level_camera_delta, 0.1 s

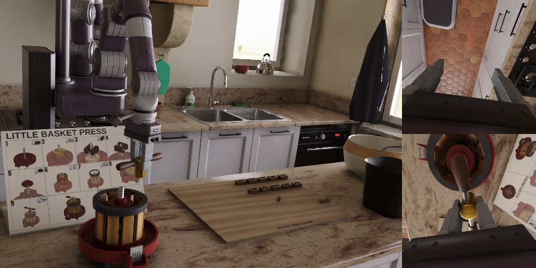R -132 388 1081, 0 100 0, -78 0 62, 30. L -485 269 2027, 0 100 0, -49 0 87, 94. Base. Camera 623, 2 26 97, 100 -10 0

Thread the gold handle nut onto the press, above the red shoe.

R496499498500500500470 L497499499500500500500
